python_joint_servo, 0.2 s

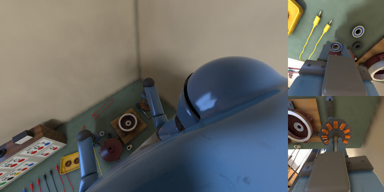R joints 22 5 106 0 -110 -33, 431 -357 194, 0 0 -100, 19 -98 0, 16. L joints -13 3 83 0 -86 31, 441 128 59, 0 0 -100, 30 -95 0, 39. Torso joints 817. Base. Camera 88 -46 951, 44 -35 -83, -62 -78 0
right.servo_j([0.385, 0.082, 1.843, 0.004, -1.927, -0.575])
right.gripper.move(0.016)
left.servo_j([-0.235, 0.048, 1.457, 0.004, -1.500, 0.537])
left.gripper.move(0.039)
torso.move(0.817)
base.move(0.000, 0.000, 0.000)

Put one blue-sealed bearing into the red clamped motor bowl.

right.servo_j([0.385, 0.084, 1.854, 0.004, -1.938, -0.575])
right.gripper.move(0.008)
left.servo_j([-0.336, 0.072, 1.523, 0.000, -1.599, 0.596])
left.gripper.move(0.030)
